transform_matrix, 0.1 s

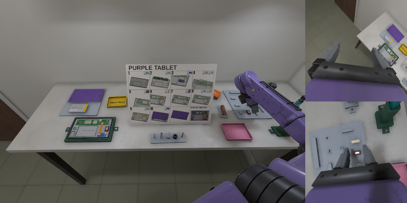R 334 -722 56, -24 -51 -83, -91 42 0, 41. L 460 410 353, 62 16 -77, 24 -97 0, 94. Base. Head -26 46. Camera 123 -36 602, 63 -30 -72, -43 -90 0
right matrix: -0.349 -0.906 -0.237 0.334 -0.752 0.422 -0.506 -0.722 0.559 0.001 -0.829 0.056; gripper: 0.041
left matrix: 0.746 0.244 0.620 0.460 0.185 -0.970 0.158 0.410 0.640 -0.003 -0.768 0.353; gripper: 0.094
base: 0.000 0.000 0.000
head: -0.449 0.799

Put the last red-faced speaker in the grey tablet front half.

right matrix: -0.348 -0.908 -0.231 0.335 -0.753 0.418 -0.509 -0.722 0.559 -0.003 -0.829 0.049
left matrix: 0.746 0.244 0.620 0.460 0.186 -0.970 0.158 0.410 0.640 -0.003 -0.768 0.353
